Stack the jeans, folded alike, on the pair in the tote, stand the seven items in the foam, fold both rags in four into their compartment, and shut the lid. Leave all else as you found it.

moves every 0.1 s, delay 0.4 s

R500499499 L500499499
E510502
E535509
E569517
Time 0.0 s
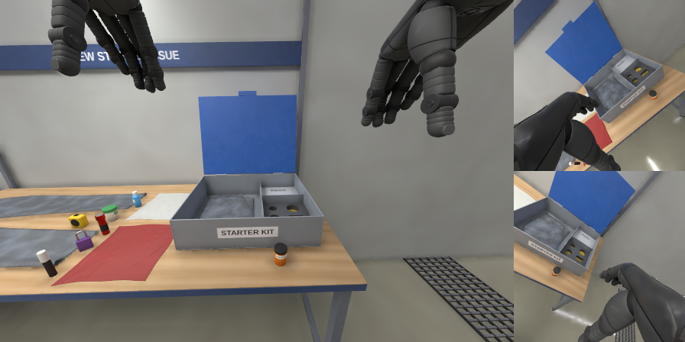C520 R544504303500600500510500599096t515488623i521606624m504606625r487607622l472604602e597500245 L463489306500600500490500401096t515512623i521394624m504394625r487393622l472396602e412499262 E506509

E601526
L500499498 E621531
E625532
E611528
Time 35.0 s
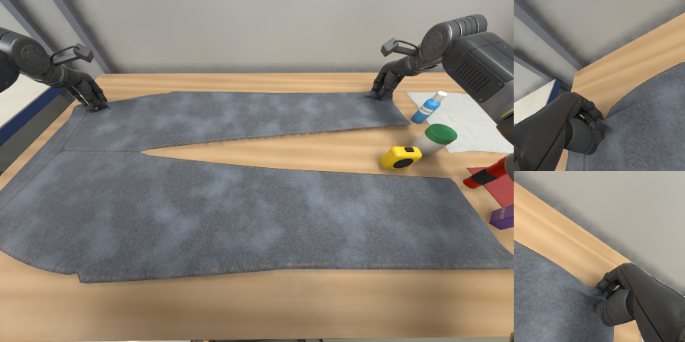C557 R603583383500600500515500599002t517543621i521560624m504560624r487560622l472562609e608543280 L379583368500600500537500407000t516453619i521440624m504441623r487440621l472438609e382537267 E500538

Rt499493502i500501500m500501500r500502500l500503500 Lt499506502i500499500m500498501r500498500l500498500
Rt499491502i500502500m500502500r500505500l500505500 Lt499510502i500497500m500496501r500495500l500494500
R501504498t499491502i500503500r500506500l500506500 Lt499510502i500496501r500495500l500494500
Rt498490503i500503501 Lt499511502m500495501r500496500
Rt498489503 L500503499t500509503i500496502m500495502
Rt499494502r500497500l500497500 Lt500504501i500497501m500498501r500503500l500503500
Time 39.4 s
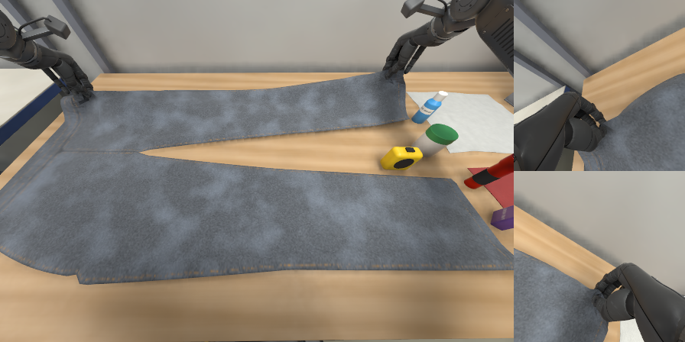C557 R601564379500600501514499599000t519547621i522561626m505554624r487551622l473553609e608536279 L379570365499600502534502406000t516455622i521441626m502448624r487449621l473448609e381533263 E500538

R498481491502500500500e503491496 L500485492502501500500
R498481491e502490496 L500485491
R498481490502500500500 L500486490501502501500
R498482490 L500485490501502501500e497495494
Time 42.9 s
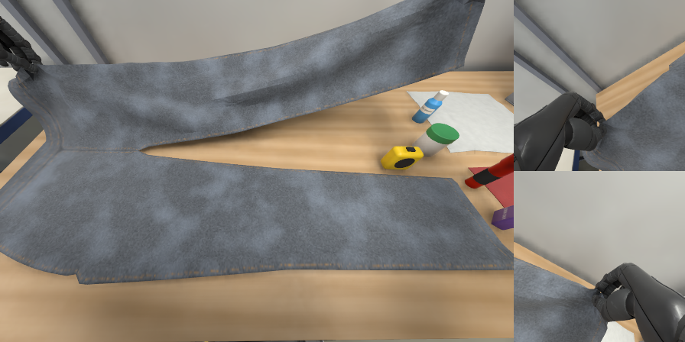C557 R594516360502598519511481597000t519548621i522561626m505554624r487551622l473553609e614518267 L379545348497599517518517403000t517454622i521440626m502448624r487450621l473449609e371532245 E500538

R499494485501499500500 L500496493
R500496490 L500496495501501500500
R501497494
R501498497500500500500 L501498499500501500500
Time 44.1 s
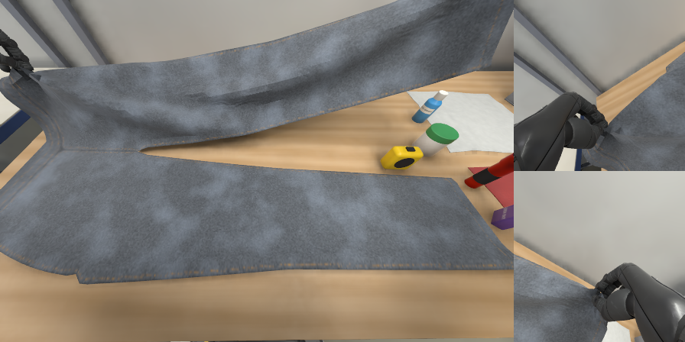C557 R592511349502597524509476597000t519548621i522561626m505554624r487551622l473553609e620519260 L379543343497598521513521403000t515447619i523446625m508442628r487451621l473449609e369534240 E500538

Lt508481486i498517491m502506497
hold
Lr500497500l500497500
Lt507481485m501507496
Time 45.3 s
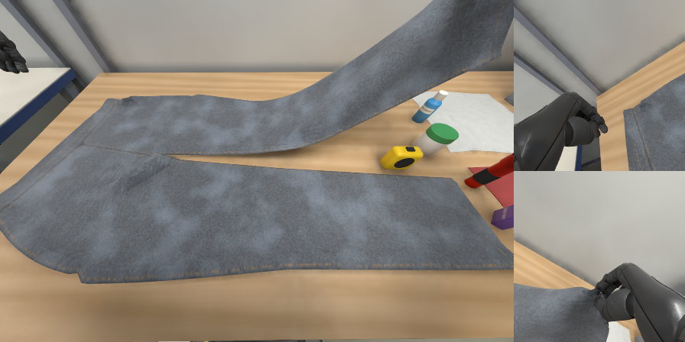C557 R593511349502597524509476597000t519548621i521561626m505554624r487551622l473553609e620519260 L379543343497598521513521403000t512435614i520454622m503454622r487450621l472447609e369534240 E500538

Li500496501
hold
Lt497516506i501498501
Lm499497501
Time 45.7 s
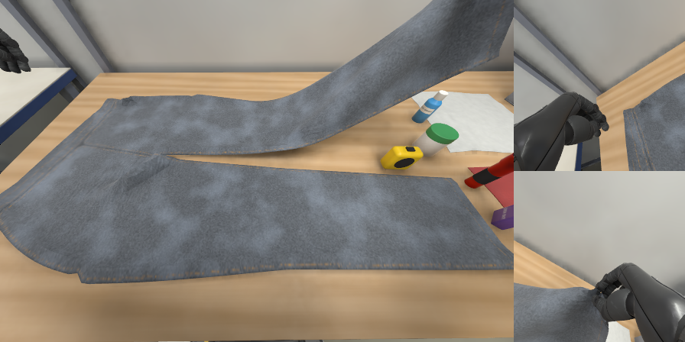C557 R592511349502597524509476597000t519548621i521561626m505554624r487551622l473553609e620519260 L379543343497598521513521403000t515438618i524452621m504452623r487450621l472447609e369534240 E500538

Lt496516505
Li501498501
Lm500497502
Lt496515505i502498501
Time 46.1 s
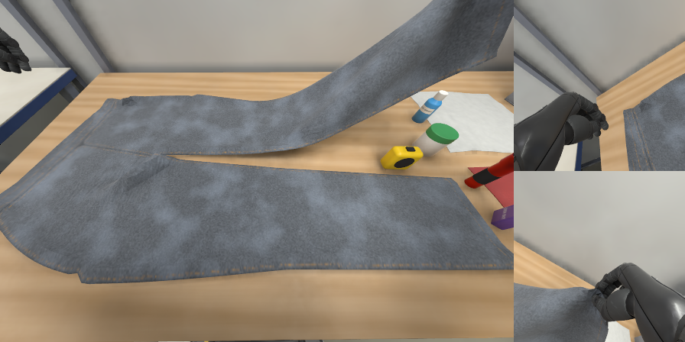C557 R592511349502597524509476597000t519548621i521561626m505554624r487551622l473553609e620519260 L379543343497598521513521403000t515440620i524450622m504452623r487450621l472447609e369534240 E500538

hold
Lt495515505
Li501498501
hold
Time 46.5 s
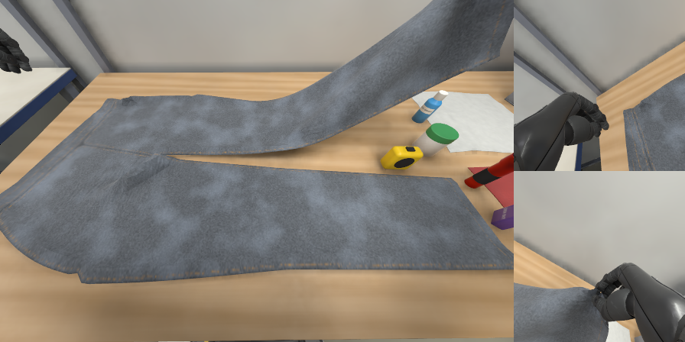C557 R592511349502597524509476597000t519548621i521561626m505554624r487551622l473553609e620519260 L379543343497598521513521403000t515442620i525450623m503452623r487450621l472447609e369534240 E500538

hold
Li501498501
hold
Lt494514503
Lm499496502
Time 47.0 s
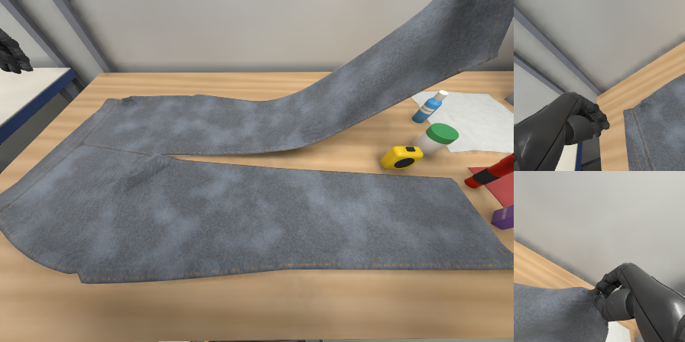C557 R592511349502597524509476597000t519548621i521561626m505554624r487551622l473553609e620519260 L379543343497598521513521403000t515444622i526450623m504453623r487450621l472447609e369534240 E500538

B498500500
Lt494509502i501500500m499497501 B490500500
B501500500
Lt494508503
hold
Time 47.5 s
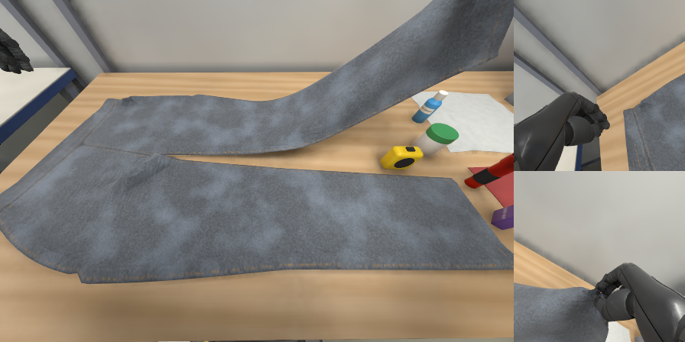C557 R592511349502597524509476597000t519548621i521561626m505554624r487551622l473553609e620519260 L379543343497598521513521403000t515445621i526450623m504453623r487450621l472447609e369534240 E500538

hold
hold
Lt494512503i500498501m499496502
hold
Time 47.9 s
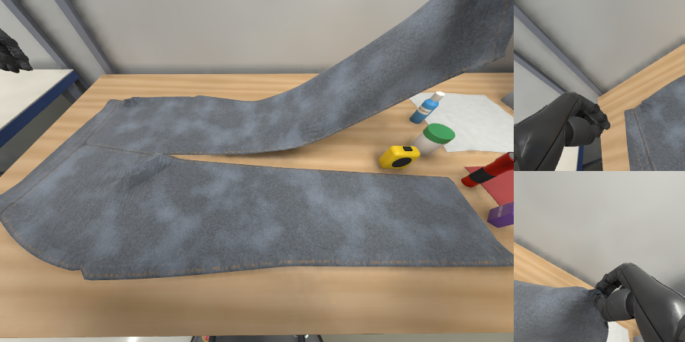C556 R593509349502597525509475596000t519548621i521561626m505554624r487551622l473553609e620519262 L379542344497597522513522403000t515446621i527450623m503454623r487450621l472447609e369534242 E500538

Lt494512503
Lt495507502i500501500m500497502
hold
Lt495507502
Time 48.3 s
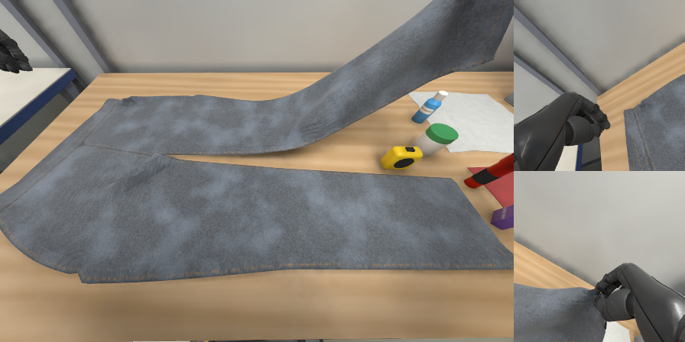C557 R592510349502597524509476597000t519548621i521561626m505554624r487551622l473553609e620519261 L379542343497598521513521403000t515446622i527450624m503453623r487450621l472447609e369534240 E500538

Lt494508502
Lm499496502
hold
hold
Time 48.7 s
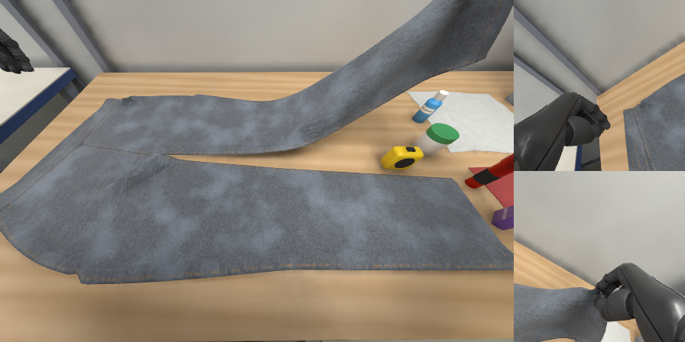C557 R592511349502597524509476597000t519548621i521561626m505554624r487551622l473553609e620519260 L379543343497598521513521403000t515447622i527450624m503453623r487450621l472447609e369534240 E500538

hold
hold
hold
hold
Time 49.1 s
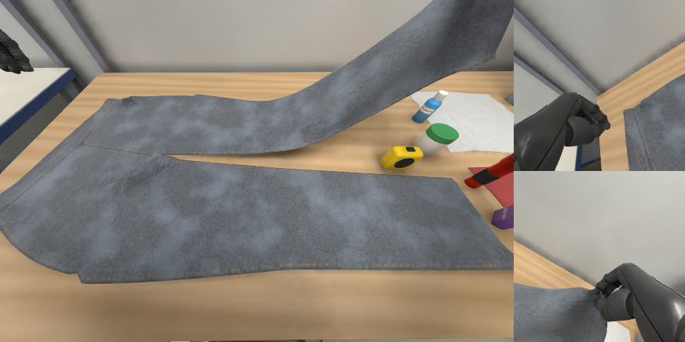C557 R593511349502597524509476597000t519548621i521561626m505554624r487551622l473553609e620519260 L379543343497598521513521403000t515447622i527451624m503453623r487450621l472447609e369534240 E500538

hold
hold
Lt495508502
hold
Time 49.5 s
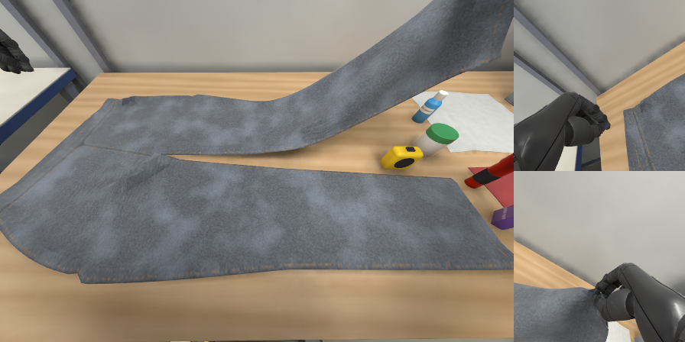C557 R592511349502597524509476597000t519548621i521561626m505554624r487551622l473553609e620519260 L379543343497598521513521403000t515447622i527451624m503453623r487450621l472447609e369534240 E500538

hold
Lt495507502
hold
hold
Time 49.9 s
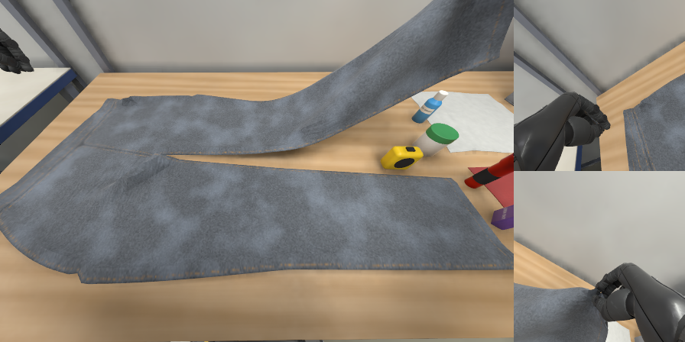C557 R592511349502597524509476597000t519548621i521561626m505554624r487551622l473553609e620519260 L379543343497598521513521403000t515447622i526451624m503453623r487450621l472447609e369534240 E500538

hold
hold
hold
Li499500500
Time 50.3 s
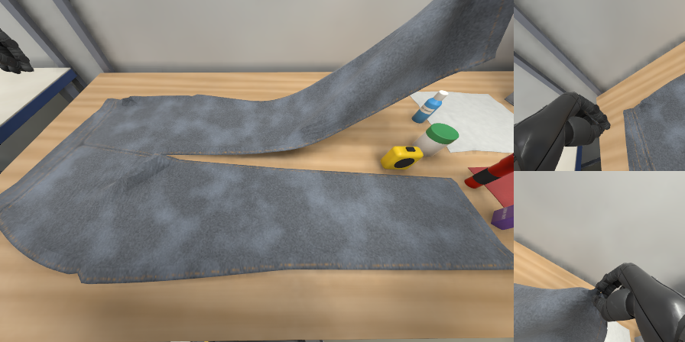C557 R592511349502597524509476597000t519548621i521561626m505554624r487551622l473553609e620519260 L379543343497598521513521403000t515447622i526451624m503453623r487450621l472447609e369534240 E500538

hold
hold
hold
hold
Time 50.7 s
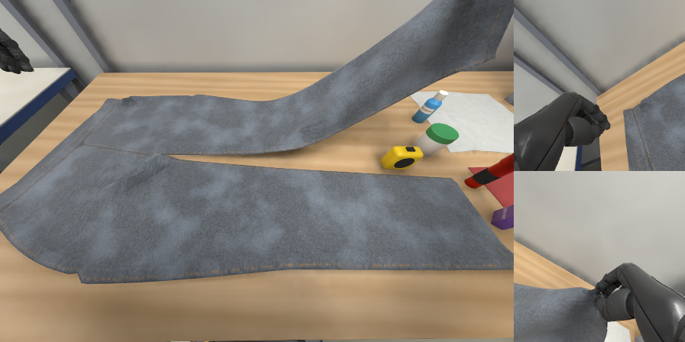C557 R592511349502597524509476597000t519548621i521561626m505554624r487551622l473553609e620519260 L379543343497598521513521403000t515447622i526451624m503453623r487450621l472447609e369534240 E500538

hold
hold
Lt494507502i501500500
hold
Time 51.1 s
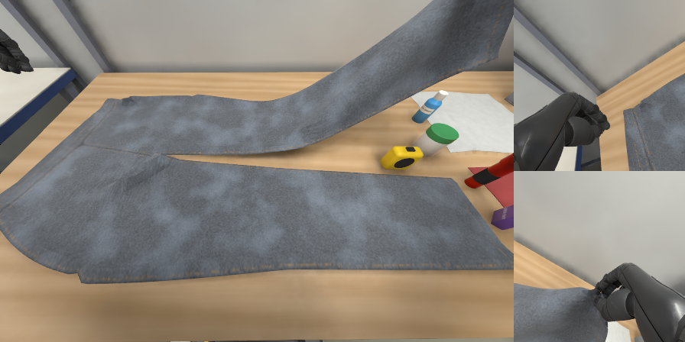C557 R592511349502597524509476597000t519548621i521561626m505554624r487551622l473553609e620519260 L379543343497598521513521403000t515447622i526450624m503453623r487450621l472447609e369534240 E500538

hold
Lt494508502
hold
L501499499t494510502i500498500m499494502r500498501l499498501
L504499501t494524505i501487503m498482505r499484503l498488503
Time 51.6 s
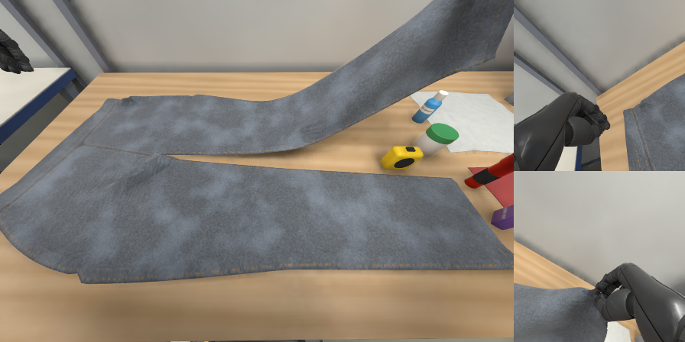C557 R592511349502597524509476597000t519548621i521561626m505554624r487551622l473553609e620519260 L379543343497598521513521403000t515447622i526451624m503453623r487450621l472447609e369534240 E500538

L507501503t494542504i502469503m497465504r499473502l497474502
L511502506499500500500t494547503i500460500m498462503r500465500l499468499
L513503507498500500500t500533498i498471498m500473498r501475498l502473496
L515504508498500500500t502517498i497485498m502485498r501485498
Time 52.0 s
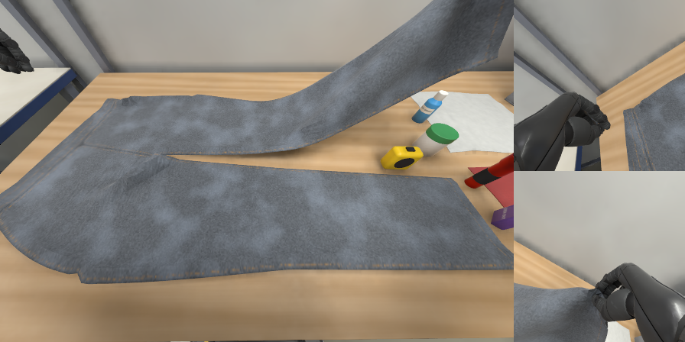C557 R592511349502597524509476597000t519548621i521561626m505554624r487551622l473553609e620519260 L379543343497598521513521403000t515448622i527450624m503453623r487449621l472447609e369534240 E500538

L516506509498500500500t503507499i497495500r501493499l502493498
L517506510i497499500
L517506510498500500500t502500500i497500500m501499500l501498499
L516507509t502499500
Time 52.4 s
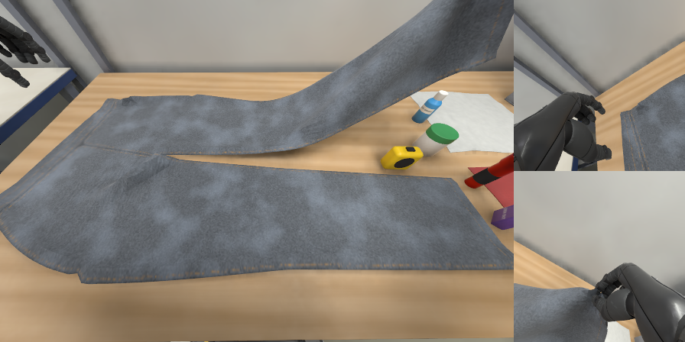C557 R593511349502597524509476597000t519548621i521561626m505554624r487551622l473553609e620519260 L382544346497598520513520403064t509492626i527413625m501415627r487415623l470414610e370533242 E500538

L515508509498500499500
L515508509
L515508509498500500500t501500500i499500501m501500500l499497499
L514508509
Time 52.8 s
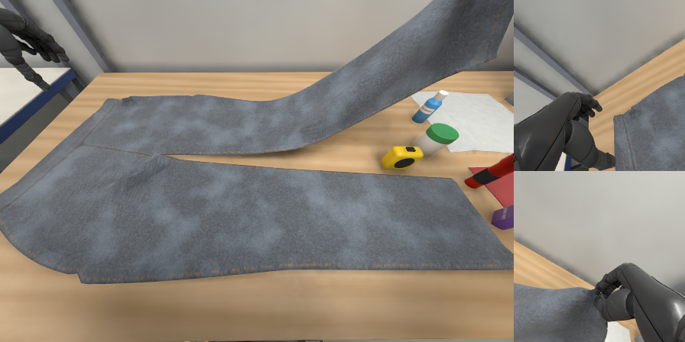C557 R592511349502597524509476597000t519548621i521561626m505554624r487551622l473553609e620519260 L388547349497598517513518402076t512499625i524408625m502408626r487408622l472407608e372532247 E500538

L514509509498500500500
L513510508t501499500i499501500
L513509508498499499500e507496511
L512509508
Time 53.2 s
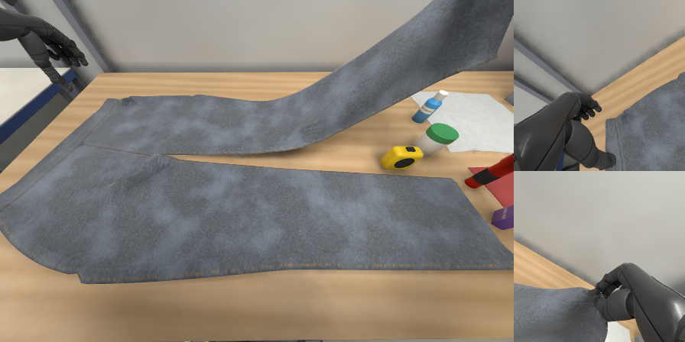C557 R592511349502597524509476597000t519548621i521561626m505554624r487551622l473553609e620519260 L395551354498599514513514402075t513498625i522408625m503408626r488408622l473409609e374531252 E500538

L512509508499500500500
L511511508498500500500
R500499499 L511511508
L510511508498500500500
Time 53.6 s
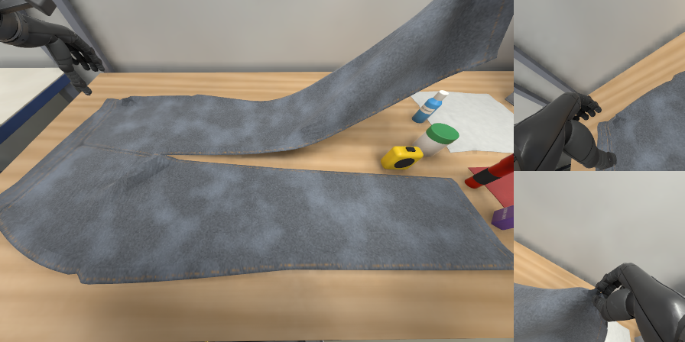C557 R592511349502597524509476597000t519548621i521561626m505554624r487551622l473553609e620519260 L400555358498599511513511402074t514498625i521409626m504408626r488408622l473408608e377531256 E500538

L510511507
L510512507499500500500
L509513507499500499500
L509513507498500499500
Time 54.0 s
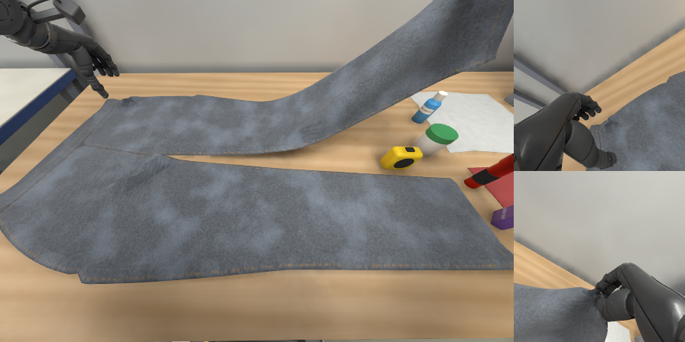C557 R592511349502597524509476597000t519548621i521561626m505554624r487551622l473553609e620519260 L405560362499600509514509401074t514497625i521409626m504408626r488408622l473408608e380531261 E500538

L508514507
L509515507499500500500
L508516506498500500500
L507516506
